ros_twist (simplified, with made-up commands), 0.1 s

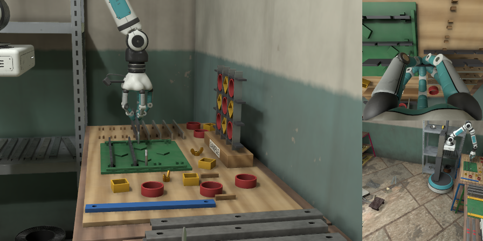R 515 0 105, -1 0 -100, 81 59 -1, 5, tips 0 -14 145, 12 -5 145, 6 11 144, -3 5 141, -12 -2 145. Base. Camera 400 -1490 414, 17 96 -21, 98 -17 1

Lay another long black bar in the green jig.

twist: {linear: {x: 0.051, y: -0.227, z: -0.007}, angular: {x: 0.00, y: 0.00, z: 0.00}}
gripper: {position: 0.000}
thumb: {thumb_x: 0.000, thumb_y: 0.000, thumb_z: 0.000}
index: {index_x: 0.000, index_y: 0.000, index_z: 0.000}
middle: {middle_x: 0.000, middle_y: 0.000, middle_z: 0.000}
ring: {ring_x: 0.000, ring_y: 0.000, ring_z: 0.000}
little: {little_x: 0.000, little_y: 0.000, little_z: 0.000}
cmd_vel: {linear: {x: 0.000, y: 0.000}, angular: {z: 0.00}}
